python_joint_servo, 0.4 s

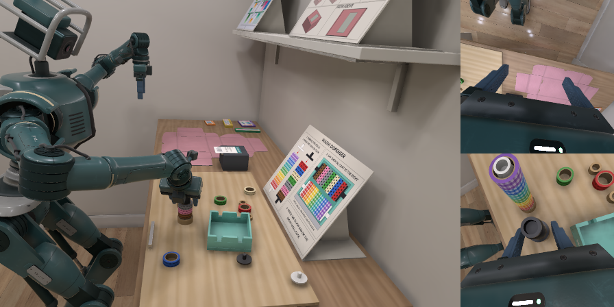R joints 93 67 -104 108 -67 51 -45, 454 -207 80, 14 57 -81, 97 -25 -1, 55. L joints 139 78 -100 123 -59 115 -129, 288 331 293, 0 0 -100, 0 100 0, 110. Torso joints 330. Base. Camera 414 -1104 581, 17 92 -36, 99 -16 7
right.servo_j([1.620, 1.161, -1.814, 1.883, -1.166, 0.888, -0.785])
right.gripper.move(0.055)
left.servo_j([2.428, 1.364, -1.753, 2.153, -1.036, 2.008, -2.248])
left.gripper.move(0.110)
torso.move(0.330)
base.move(0.000, 0.000, 0.000)

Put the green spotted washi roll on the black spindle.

right.servo_j([1.641, 1.168, -1.800, 1.891, -1.160, 0.914, -0.769])
left.servo_j([2.428, 1.366, -1.753, 2.154, -1.036, 2.009, -2.248])
